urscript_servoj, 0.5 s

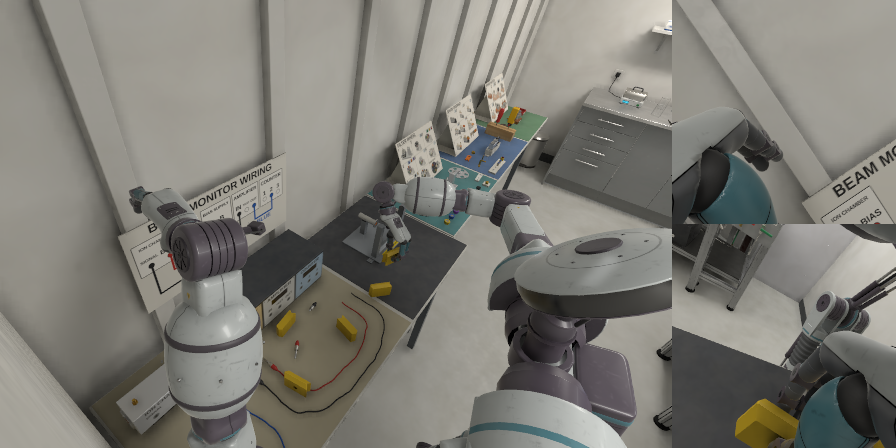R joints 37 77 -34 98 109 -108 -132, 430 -540 125, 3 7 -100, -85 52 1, 19, tips 21 38 153, 31 76 154, 6 77 155. L joints 77 25 -17 107 38 -91 17, 766 163 609, 51 -16 -85, -81 25 -53, 119, tips 21 14 152, 30 -130 154, 6 -130 154. Torso joints 554. Base. Camera 269 527 1113, 28 -72 -64, -90 -43 9
servoj([0.6473, 1.3518, -0.5898, 1.7063, 1.8942, -1.8903, -2.2954]) # right
rq_move(215) # right
set_thumb([0.021, 0.038, 0.153]) # right
set_index([0.031, 0.076, 0.154]) # right
set_middle([0.006, 0.077, 0.155]) # right
servoj([1.3364, 0.4287, -0.2902, 1.8710, 0.6635, -1.5880, 0.2975]) # left
rq_move(0) # left
set_thumb([0.021, 0.014, 0.152]) # left
set_index([0.030, -0.130, 0.154]) # left
set_middle([0.006, -0.130, 0.154]) # left
set_torso([0.554])
set_base([0.000, 0.000, 0.0000])

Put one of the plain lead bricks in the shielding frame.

servoj([0.8347, 1.3800, -0.7888, 1.5636, 1.7565, -2.0148, -2.6667]) # right
rq_move(247) # right
set_thumb([0.025, 0.071, 0.139]) # right
set_index([0.029, 0.053, 0.145]) # right
set_middle([0.006, 0.064, 0.149]) # right
servoj([1.3322, 0.4304, -0.2888, 1.8704, 0.6648, -1.5864, 0.2962]) # left
set_thumb([0.021, 0.013, 0.152]) # left
set_base([0.000, 0.000, -0.0003])
